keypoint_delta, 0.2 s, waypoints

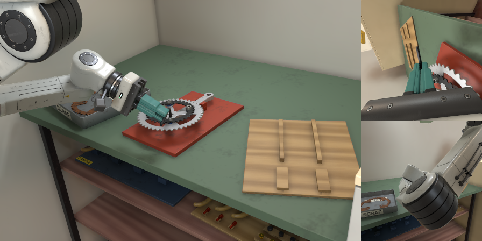R -87 474 898, 82 49 -30, -49 87 9, 5. Base. Camera 575, -4 48 87, 100 9 0

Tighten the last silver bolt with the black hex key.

R501500521481505465487496467 B500500500
